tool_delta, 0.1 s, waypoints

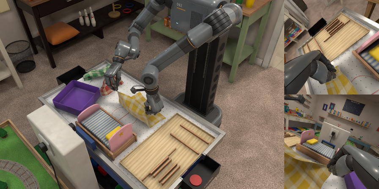R -180 943 1047, 7 92 -38, -65 -24 -72, 0, tips 14 43 122, 24 48 124, 6 50 127, -13 47 121. L -9 956 879, -34 88 34, -62 -48 62, 0, tips 16 -39 124, 24 -50 125, 6 -48 125, -13 -47 121. Base. Camera 1070, -3 69 72, 100 4 0

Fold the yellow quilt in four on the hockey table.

R501497499500500500500t505520491i499487495m500490495r500500500 L498500499t504476490i499515493m500508496r500500500 B500500500
